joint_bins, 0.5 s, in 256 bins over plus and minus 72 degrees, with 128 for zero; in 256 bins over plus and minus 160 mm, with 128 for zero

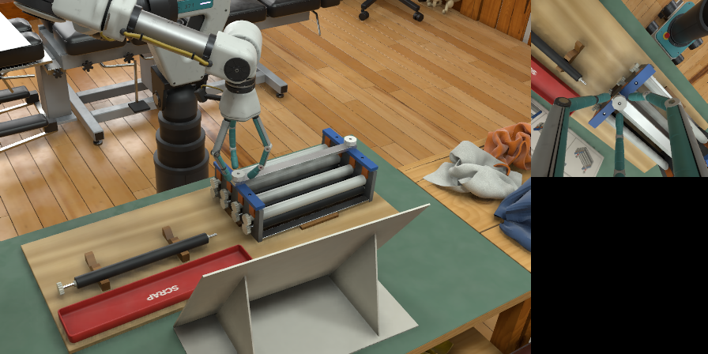R joints -46 146 54 104 -64 71 132, 502 -94 133, -1 0 -100, -25 97 0, 40, tips 0 -26 200, 23 13 200, -23 13 200. Torso joints 244. Base. Camera 1524 -677 958, -69 44 -58, 51 86 4

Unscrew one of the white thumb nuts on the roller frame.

128 128 128 129 127 127 125 41 128 133 128 124 126 128 132 125 128 128 128 128 128
